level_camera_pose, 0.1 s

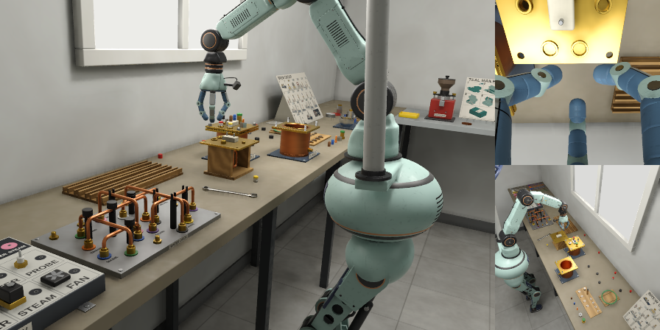R -106 267 1483, 0 100 -1, -85 -1 -52, 35, tips 0 -25 146, 22 13 146, -22 13 147. Base. Camera 1306, 1 28 96, 100 -5 0
R474567621500600499415499448035t500500500i500500500m500500500 B500500500

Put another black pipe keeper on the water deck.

R478565633500600500415500448035t500499500
